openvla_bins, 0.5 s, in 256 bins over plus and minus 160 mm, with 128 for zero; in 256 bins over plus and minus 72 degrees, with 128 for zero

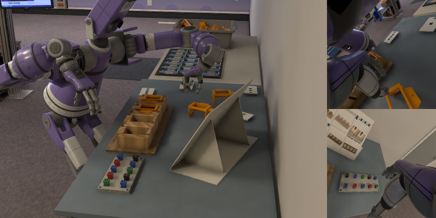R -271 -8 1544, 0 92 39, 76 25 -60, 96, tips 15 -12 123, 21 106 124, 4 106 125, -13 107 122. L 136 -88 2032, 0 92 39, 86 20 -48, 28, tips 15 -26 124, 24 -69 125, 6 -68 125, -10 -40 66. Base. Camera 843, 0 -92 -39

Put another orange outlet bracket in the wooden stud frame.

128 128 128 128 128 128 255 128 128 128 128 128 128 128 128 128 128 128 128 129 161 142 128 127 127 74 128 128 128 128 128 128 128 128 128 128 128 128 128 128 128
